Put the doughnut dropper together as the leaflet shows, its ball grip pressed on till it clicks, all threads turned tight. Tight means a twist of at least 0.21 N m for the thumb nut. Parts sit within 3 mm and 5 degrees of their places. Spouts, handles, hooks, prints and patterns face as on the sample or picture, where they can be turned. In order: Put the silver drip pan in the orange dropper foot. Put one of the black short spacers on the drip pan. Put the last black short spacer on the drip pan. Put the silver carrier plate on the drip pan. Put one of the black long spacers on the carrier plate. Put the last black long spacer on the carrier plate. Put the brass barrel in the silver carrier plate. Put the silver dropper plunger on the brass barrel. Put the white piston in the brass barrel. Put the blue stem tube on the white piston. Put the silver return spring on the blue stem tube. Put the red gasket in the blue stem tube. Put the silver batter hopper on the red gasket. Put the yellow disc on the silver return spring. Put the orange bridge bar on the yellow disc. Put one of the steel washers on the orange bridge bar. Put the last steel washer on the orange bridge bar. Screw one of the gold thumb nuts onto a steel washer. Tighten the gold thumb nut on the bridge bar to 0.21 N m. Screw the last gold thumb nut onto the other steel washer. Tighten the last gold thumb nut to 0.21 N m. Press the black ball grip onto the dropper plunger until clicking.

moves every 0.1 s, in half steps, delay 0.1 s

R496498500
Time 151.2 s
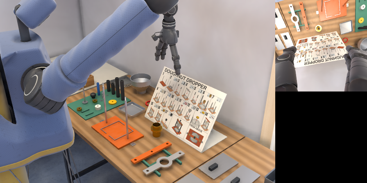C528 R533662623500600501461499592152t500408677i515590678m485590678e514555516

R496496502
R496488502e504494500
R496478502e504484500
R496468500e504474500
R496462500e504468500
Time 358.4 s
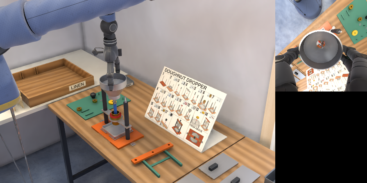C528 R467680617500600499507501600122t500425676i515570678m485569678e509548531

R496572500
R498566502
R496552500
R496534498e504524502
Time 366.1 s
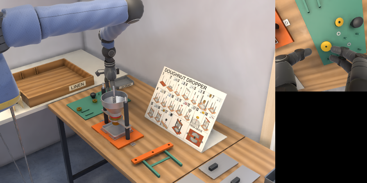C528 R457738686499600499475501597053t500461666i515537664m485536664e487590603

R495524514502498498500i500502501
R498508506
hold
hold
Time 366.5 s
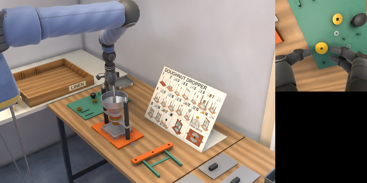C528 R457744691500600499473501596053t500461663i515537665m485537664e484595607

hold
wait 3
R498508500
R498518500
R496534500
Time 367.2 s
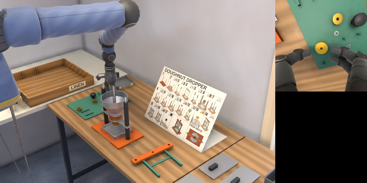C528 R457745691500600500473500596054t500461663i515537665m485537664e484596607

R496540500
R496536500
R498522500
R498510498
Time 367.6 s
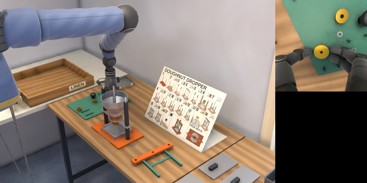C528 R457753691500600499473501596053t500461663i515537664m485537664e482602608

Rm500501501
hold
hold
Rt500505496i500495496m500495496
hold
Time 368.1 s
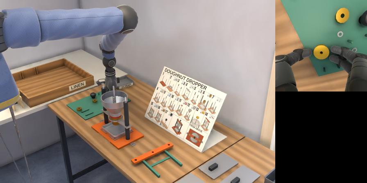C528 R457753691500600500473500596053t500461662i515537664m485537664e482602608

hold
R498502498i500496499m500497499
Ri500495500m500495500
Rt500501500
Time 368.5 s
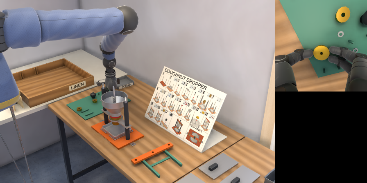C528 R457754691500600500473500596043t500466658i515532660m485532660e482603608

Rt500502500i500495500m500495500
Rt500500501i500498500m500498500
Rt500502500i500497500m500498500
Rt500504498i500497499m500497499
Rt500505498i500496499m500496499
Rt500505498i500496499
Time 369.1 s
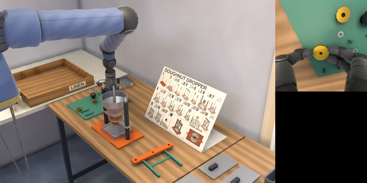C528 R457754690500600500473500596039t500466658i515528660m485528660e482603608

Rt500505499i500495499m500495499
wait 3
R498492498e498492502
R498482498
R500462496
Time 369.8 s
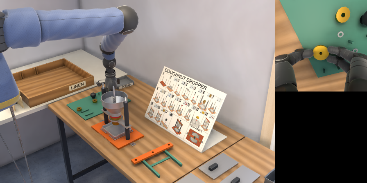C528 R457754690500600500473500596038t500466658i515527660m485527660e482602608

R503442486
R509422472500502500500
R516412455500504500500e540440454
R523408439498506500500
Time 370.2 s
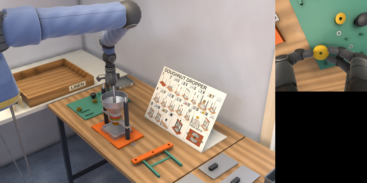C528 R458743687500600500473500596038t500466659i515527660m485527660e487594603

R525408433498508500500e545434436
R524410429498508500500e542436430
R524412429498508500500e538440428
R524414429498508502500e536444424
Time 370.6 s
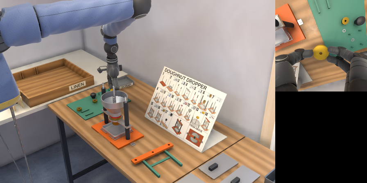C528 R463724673501600501478500598038t500466659i515527660m485527660e496579589

R524416427498506502500e532444422
R524418421498508500500
R522422417498508500500
R520424413498508500500
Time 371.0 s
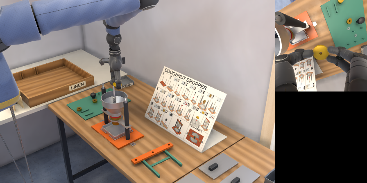C528 R469706658500600501484499599038t500466659i515527660m485527660e504566571

R515430411498508500500e521458407
R511436405496510500500e517462407
R505442402496510502500e515466401
R499454406498510502500e511478405
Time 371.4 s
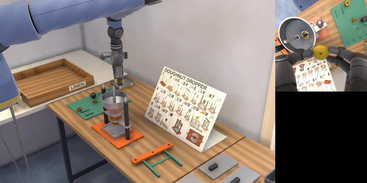C528 R472691638501600501490499599038t500466659i515527660m485527660e509557550

R496468414498510500500e510484413
R493482432498508500500
R492490456498506500500
R493496478
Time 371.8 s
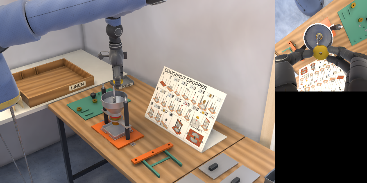C528 R472684620500600501497499600038t500466659i515527660m485527660e511552532

R496498492498502500500
hold
hold
hold
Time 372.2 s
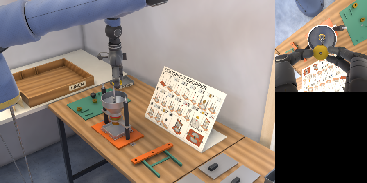C528 R472684618500600500498500600038t500466659i515527660m485527660e511553529

hold
hold
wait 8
R488498503
R478502503498500498500
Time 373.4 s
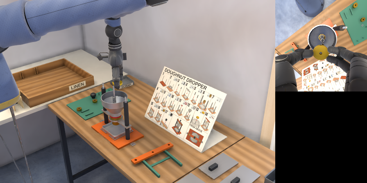C528 R472684617500600500498500600038t500466659i515527660m485527660e511553529

R470506506
R470510508498500498500
R480514505500500498500
R492520500
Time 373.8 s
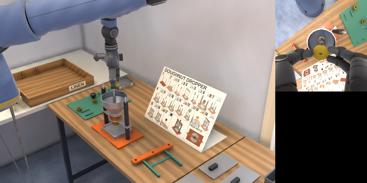C528 R467686618501600499499501600038t500466659i515527660m485527660e510553535

R496522498
R496524498e502514504
R496524500
R496522502
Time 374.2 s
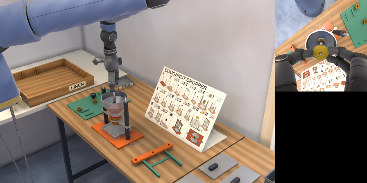C528 R466691618501600499499501600038t500466659i515527660m485527660e511556536

R496522502
R498522500
R498524498
R498522500
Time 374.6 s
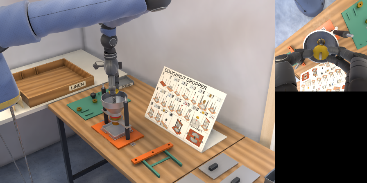C528 R466697619501600499499501600038t500466659i515527660m485527660e511560538

R496520500
R496516500
R496508500
hold
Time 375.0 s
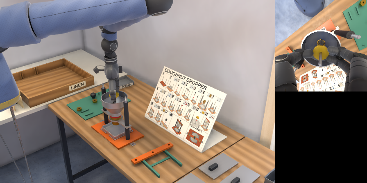C528 R466701618501600499499501600038t500466659i515527660m485527660e512564539

hold
Rt500504499i500497499m500497499
Rt500501500i500499500m500499500
Rt500499500i500501500m500501500
Rt500498500i500502500m500502500
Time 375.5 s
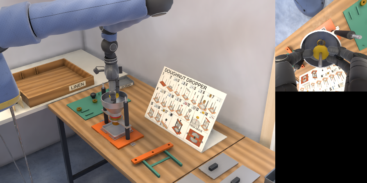C528 R466702618502600499499501600039t500466659i515527660m485527660e512564539

Rt500497500i500504500m500504500
Rt500496502i500505500m500505500
Rt500498501i500506501m500506501
hold
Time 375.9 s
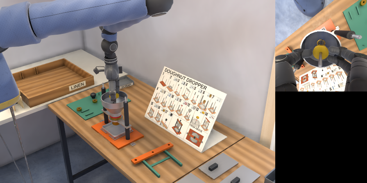C528 R466702619502600499499501600045t500463659i515531660m485531660e512564539

Rt500501500i500503501m500503501
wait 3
R496496500
R496490500
R496482500
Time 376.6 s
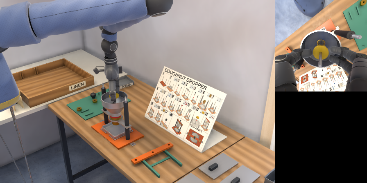C528 R466702618501600499499501600050t500463660i515535661m485535661e512564539

R496472500e498482494
R496466500e498476492
R496470500
R498478500
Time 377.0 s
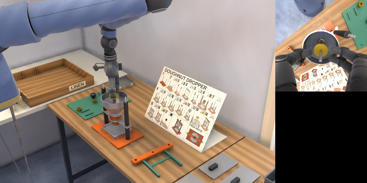C528 R466697619502600499499501600050t500463660i515535661m485535661e511560538

R498488500
hold
hold
R506494500500498500500t500502499i500499500m500499500
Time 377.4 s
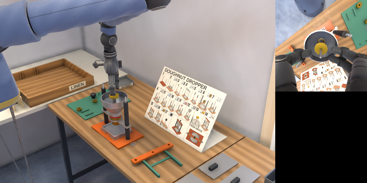C528 R466694618501600499499501600050t500463660i515535661m485535661e511558537

R520488499500496500500t500508497i500494498m500494498
R542478494500492500500t500502499i500499500m500498500
R559474487500488500500t500507497i500494498m500494498
R577484470500482500500t500499501i500499500m500499500e503492432
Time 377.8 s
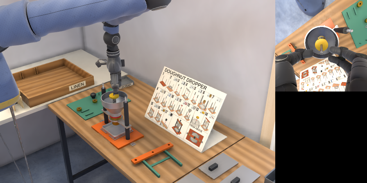C528 R471692618501600499495501600042t500468658i515532660m485532660e511557533

R584502456500480500500e504504422
R575530440500480500500t500498501i500501500m500501500e506520418
R563552435500480500500t500499500e508552417
R551568431500480500500m500501500e508574415
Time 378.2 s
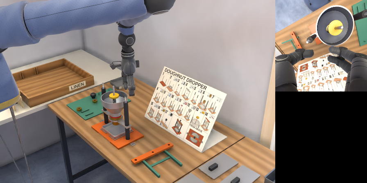C528 R488693609501600499482501598041t500467659i515531660m485531660e512557518

R544574430500482498500
R538578430500482498500
R533580432500482498500
R531582432502482500500e493542448
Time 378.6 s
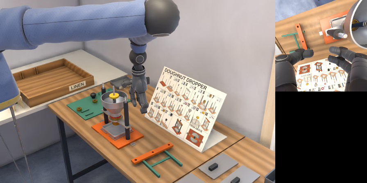C528 R499709594500600499468501595042t500467659i515531660m485531660e513570503

R531582434502482500500
R529582432502482500500
R529578434502484500500
R525572441500486498500
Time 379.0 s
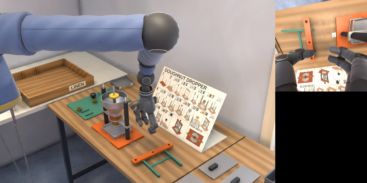C528 R506728579500600500455500589042t500467659i515531660m485531660e511579492

R520558453500486498500
R510538467500490500500e486558455
R507522482e488552457
R501514488500498498500e490538470
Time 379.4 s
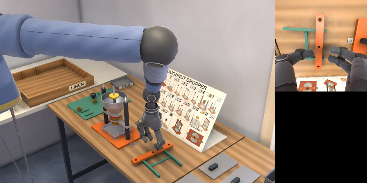C528 R510740569500600500447500585042t500467659i515531660m485531660e510587484

R498508494e497516488
hold
R496498502500500500500
R498494502
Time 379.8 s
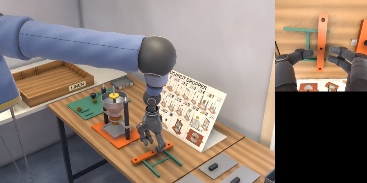C528 R511743567500600500446500584042t500467659i515531660m485531660e509592481

hold
hold
hold
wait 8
R498506500
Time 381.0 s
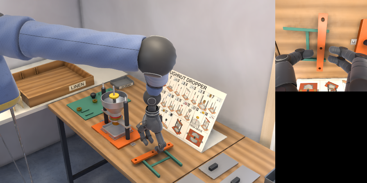C528 R511743567500600500446500584042t500467659i515531660m485531660e509592481

R498520498
R496536498
R496544500
R496538500
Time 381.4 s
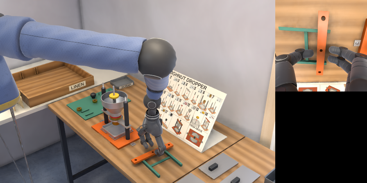C528 R511749567500600499446500584042t500467659i515531660m485531660e509594483

R500522500
R498508498
R496500500
hold
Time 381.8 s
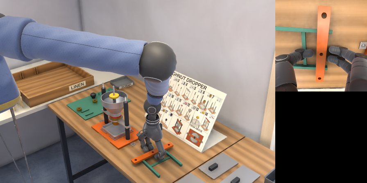C528 R511754567500600500446500584042t500467659i515531660m485531660e509597485

hold
Rt500505500i500496500m500496500
Rt500506500i500495500m500495500
Ri500495500m500495500
Rt500503500i500495500m500495500
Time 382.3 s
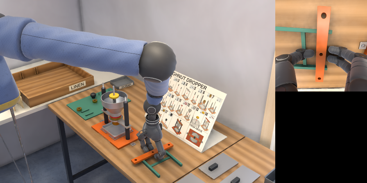C528 R511754567500600500446500584036t500471659i515529660m485529660e509597485

Rt500502500i500495500m500495500
Rt500502500i500495500m500495500
Rt500503500i500495500m500495500
Rt500503500i500499500m500499500
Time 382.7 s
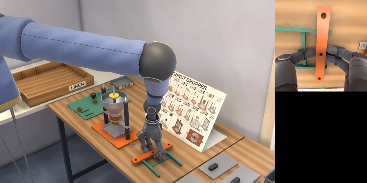C528 R511754567500600500446500584027t500474659i515523660m485523660e509597485

Rt500501499i500498499m500498499
Rt500504497i500496498m500496498
Rt500507496i500493497m500493497
Ri500494497m500494497
Rt500508497i500493497m500493497
hold
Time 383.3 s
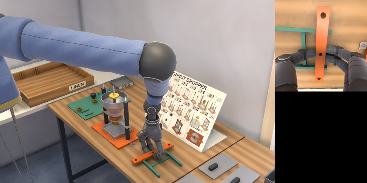C528 R511754567500600500446500584023t500475658i515521660m485521660e509597485

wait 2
R498494500
R498486500
R498472500e500484494
R496452502500496500500
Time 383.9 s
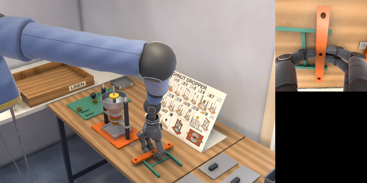C528 R511753567500600500446500584023t500476658i515521660m485521660e509597484

R492432504500492500500
R485420511500482500500
R479414519500470500500e500464496
R475420525498464500500e504460508
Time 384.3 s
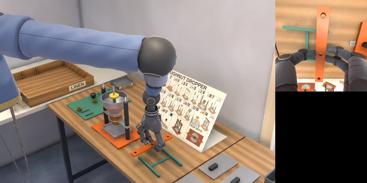C528 R510740568500600500440500580023t500476658i515521660m485521660e509591481

R473426527498462500500e505464512
R473432527498462500500
R475434525500464500500
R473434523500464500500
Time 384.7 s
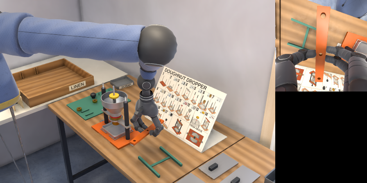C528 R505725574500600500421500561023t500476658i515521660m485521660e509583482

R475434523498464500500
R473436525498462500500e503466520
R473434527500462502500
R473434525498464500500
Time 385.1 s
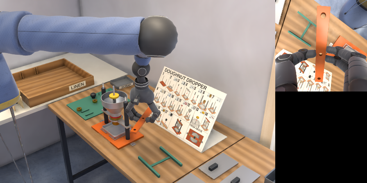C528 R500712579501600500407500537023t500476658i515521660m485521660e510576485

R473434525498464500500
R471438528498464500500
R469440530500464502500e503468520
R466444532500462500500
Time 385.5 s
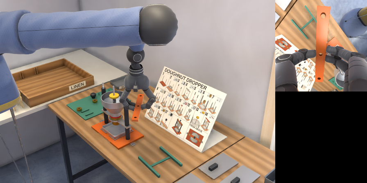C528 R495699585500600500401500510023t500476658i515521660m485521660e510570489

R460450534500462500500
R454458534498464500500
R452460537500464500500
R448470535500464500500e502476542
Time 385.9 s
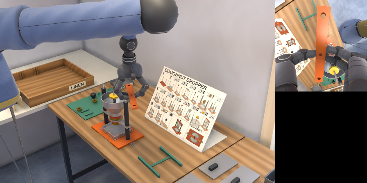C528 R487688592500600500402500483023t500476658i515521660m485521660e511563496

R446478533500464500500
R444488531498464502500
R448494531500464502500
R453502526500468500500
